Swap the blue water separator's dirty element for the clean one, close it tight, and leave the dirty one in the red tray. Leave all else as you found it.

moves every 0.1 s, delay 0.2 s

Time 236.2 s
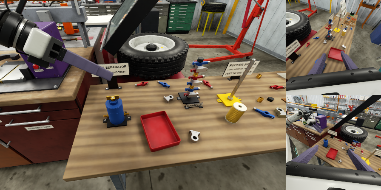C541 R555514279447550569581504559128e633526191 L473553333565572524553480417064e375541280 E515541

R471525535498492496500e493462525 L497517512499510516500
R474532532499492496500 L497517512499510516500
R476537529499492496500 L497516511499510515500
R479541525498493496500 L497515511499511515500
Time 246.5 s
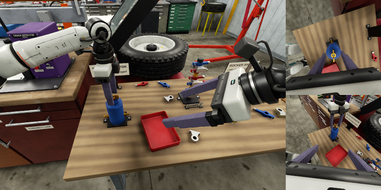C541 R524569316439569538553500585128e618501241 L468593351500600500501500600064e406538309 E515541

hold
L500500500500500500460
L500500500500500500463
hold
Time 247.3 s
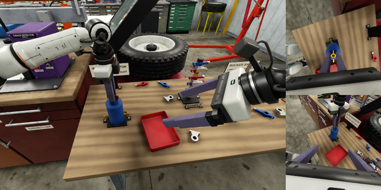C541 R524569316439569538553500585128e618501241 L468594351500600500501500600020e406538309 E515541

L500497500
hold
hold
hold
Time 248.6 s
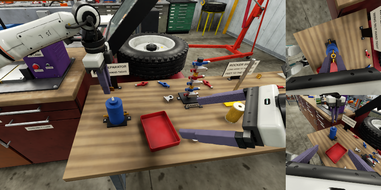C541 R538570306434558548559499581128e632517215 L462582353507599509507490599020e396534303 E515541

R534503475505505508500 L478498507511509491500
R528503479504504506500 L478498507512509491500
R521503484503502504500 L478497507512509491500
R513502490502501503500 L477497507512509491500
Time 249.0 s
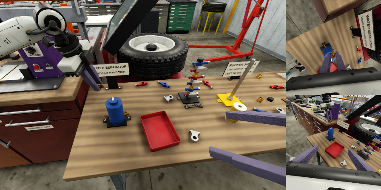C541 R553571295432545558565500576128e631545186 L452582356522594525518471594020e381537289 E515541

R507501495e494508490 L478497507512509492500
L481498505510508493500
L484498504508506494500
L489498503506504496500
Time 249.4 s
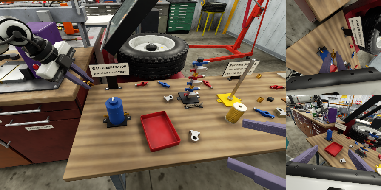C541 R558572291432541561566500575128e628552179 L441580359540583538526450583020e371538274 E515541

L495499502503502498500
L498500501
hold
hold
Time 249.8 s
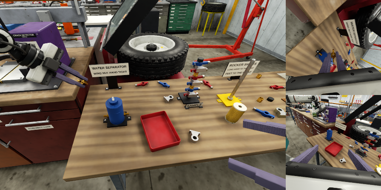C541 R558572291432541560566500575128e628552179 L438580360545579541527444579020e369537269 E515541

hold
R501500500
Re498511499
Re496520500
Re495522502
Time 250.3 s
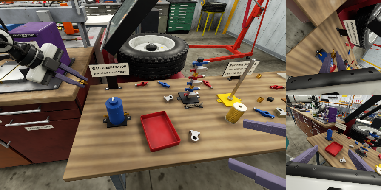C541 R558572291432541560566500575128e628553179 L438580360545580541527444579020e369537269 E515541

Re494523502
Re493525503
Re492526505
Re490528506
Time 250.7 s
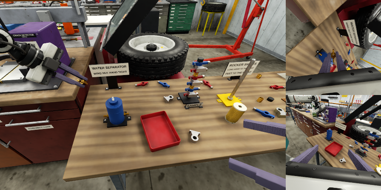C541 R558572291432541561566500575128e625564180 L438580360545580541527444579020e369537269 E515541

Re488530508
Re487531509
Re486530511
R499500500500500500469e484530513
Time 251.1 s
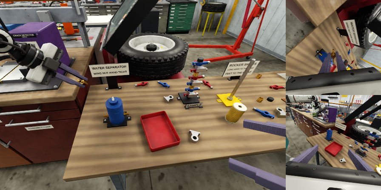C541 R558572291432541561566500575128e620577184 L438580360545580541527445579020e369537269 E515541

R498500501e489520511
R496501503e498506507
R488503508498500498500e509495511
R479504514497500497500
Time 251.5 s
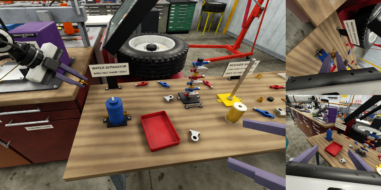C541 R557572291432541561566500575128e615585189 L438579360545580541527444579020e369537269 E515541

R471505520497500497500
R465507523497501496500e512493546
R462507525497501496500e500505558
R459508527496500496500e487513567
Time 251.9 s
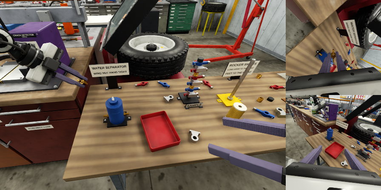C541 R543575301435548558567500575097e622581204 L438580360545580541527445579020e369537269 E515541

R457508528495500495500
R455508529496500495500
R455508529496500495500
R455508528495500495500
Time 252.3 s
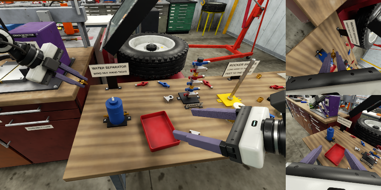C541 R526578312438556555566500575097e613586234 L438580360545580541527445579020e369537269 E515541

R455508528495500495500
R455509529496500495500
R456509529496500495500
R456508528496500496500
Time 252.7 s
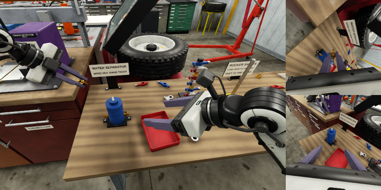C541 R504583326443565550566500575097e595584257 L438580360545580541527445579020e369537269 E515541

R455508528496500496500
R455509529496500495500e452485529
R457511529496501496500
R458517528497500497500
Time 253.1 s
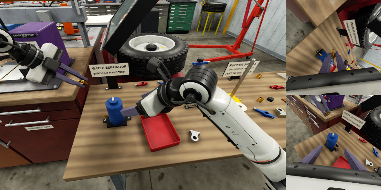C541 R487586337448572546566500575097e576578272 L438580360545580541527445579020e369537269 E515541

R463524527498500498500
R469531525
R475532521
R482526515
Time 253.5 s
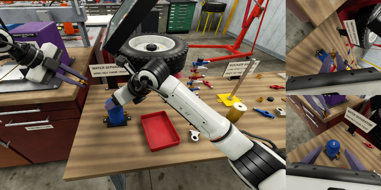C541 R471596349451576543566500575097e559573277 L438580360545580541527445579020e369537269 E515541

R488518509e490498501
R493510505e497496502
R497504502500500500500e500496502
R499502501
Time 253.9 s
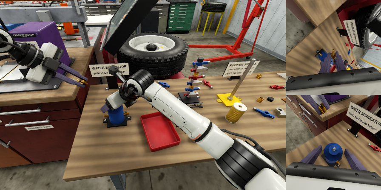C541 R465604354451575544566500575097e554572278 L438580360545580541527444579020e369537269 E515541

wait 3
R500500500500500500460
R500500500500500500460
R500500500500500500460
hold
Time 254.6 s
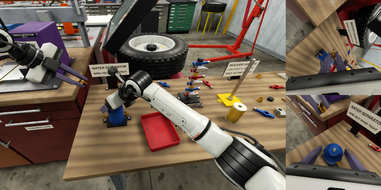C541 R464605354451576543566500575097e554571278 L438580360545580541527444579020e369537269 E515541

R500500500500500500460
R500500500500500500460
R500500500500500500490
R500500500500500500490
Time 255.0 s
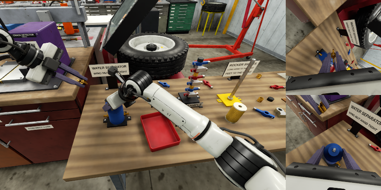C541 R464605354451576543566500575073e554572278 L438580360545580541527444579020e369537269 E515541

R500499500500500500490
R500497500
R500490500
R500479500
R500467499
R500457500
R502456495500501500500
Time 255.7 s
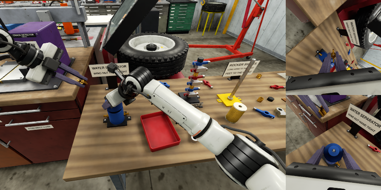C541 R464596354451575543566500575073e554567280 L438580360545580541527445579020e369537269 E515541

R505461484500503500500
R510472473500505500500
R515489462500508500500e516513495
R517503456500510500500
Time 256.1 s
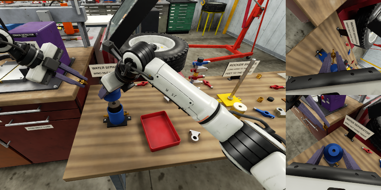C541 R466581349452575545569500573073e557562282 L438580360545580541527444579020e369537269 E515541

R517510455499511500500
R515519460499510500500
R511532469499506500500
R507543480499503499500
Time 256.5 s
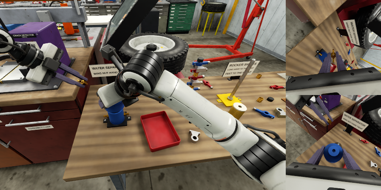C541 R474583329460575553580500560073e564571278 L438580360545580541527444579020e369537269 E515541

R503548491
R501550497
R500550499
R500548499
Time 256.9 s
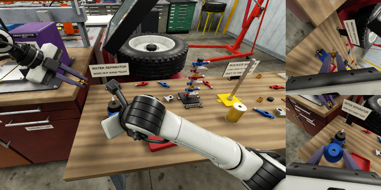C541 R476601323462576554582500558073e569582271 L438580360545580541527445579020e369537269 E515541

R500543499
R501535500
R500524500
R500515499
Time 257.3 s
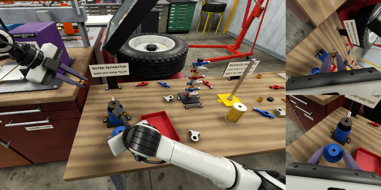C541 R476621323462576553582500558073e571589265 L438580360545580541527445579020e369537269 E515541

R500508499
R501504500
hold
R501502500500500500500
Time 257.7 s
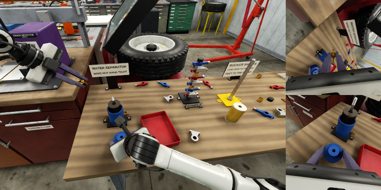C541 R476627323462575553582500558073e571591263 L438580360545580541527444579020e369537269 E515541

hold
hold
R501502500500500500521
hold
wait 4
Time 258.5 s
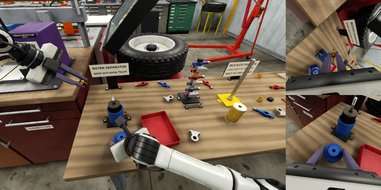C541 R476628323462576553582500558092e572591263 L438580360545580541527445579020e369537269 E515541

R499499500
R500497500
R500490499
R501480498
R501469498
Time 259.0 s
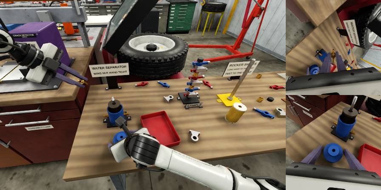C541 R476627323462576553581500558093e572590263 L438580360545580541527444579020e369537269 E515541

R502460498
R502454497
R502451497
R502453503500499500500
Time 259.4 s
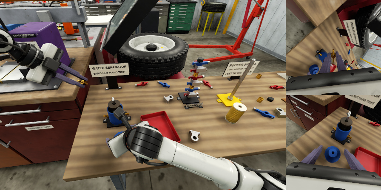C541 R477612322462575553581500558093e571585269 L438580360545580541527444579020e369537269 E515541

R501458515500497500500
R498469528500493500500
R496484539500488500500e496482511
R493498544500487500500e493487508
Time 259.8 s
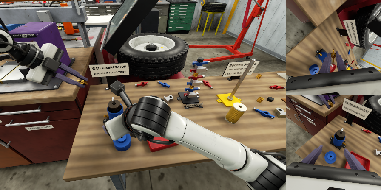C541 R477592326460575552579500561093e569575276 L438580360545580541527444579020e369537269 E515541

R489510543500489500500e487490507
R485521537500493500500
R481528529
R482529521
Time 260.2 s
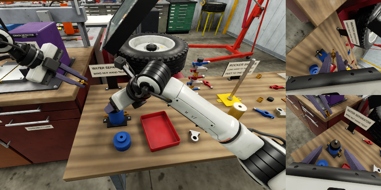C541 R472594346452576543567501574093e563570279 L438580360545580541527445579020e369537269 E515541

R486524514
R490517508501500500500
R495509504
R498504502
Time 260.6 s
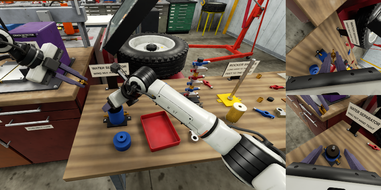C541 R466603353451576543566501575093e556570279 L438580360545580541527445579020e369537269 E515541

R499502501
hold
hold
R500501500500500500460
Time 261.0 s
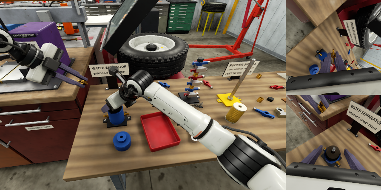C541 R465605354451576543566500575093e555570279 L438580360545580541527444579020e369537269 E515541

R500501500500500500460
R500500500500500500460
R500500500500500500468
hold
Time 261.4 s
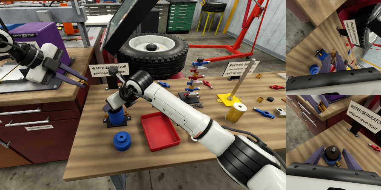C541 R465605354451576543566500575058e555571279 L438580360545580541527445579020e369537269 E515541

hold
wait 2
R500499500
R500497500
R500494500
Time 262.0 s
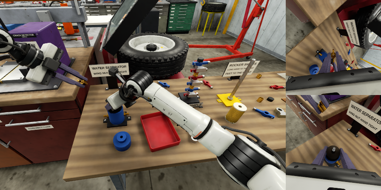C541 R465605354451576543566500575052e555570279 L438580360545580541527444579020e369537269 E515541

R500484499
R500472500
R500461500
R500453500
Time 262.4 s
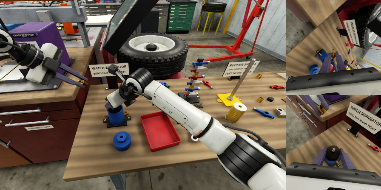C541 R465600354451576543566500575052e555567280 L438580360545580541527445579020e369537269 E515541

R500449500
R500448500e494473507
R505450498e497475506
R512456496500502500500
